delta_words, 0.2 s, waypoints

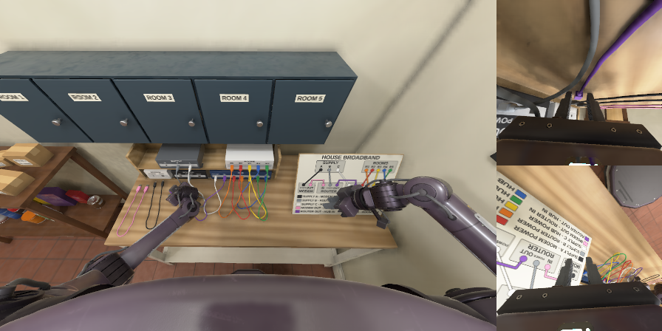R 308 586 275, -32 89 32, -71 0 -70, 25. L -381 752 406, -64 67 39, -51 1 -86, 28. Base. Head 0 52. Camera 769, 0 79 61, 100 0 0

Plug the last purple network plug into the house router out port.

R right 0 L left 1 tipaway 0 close 28 B500500500
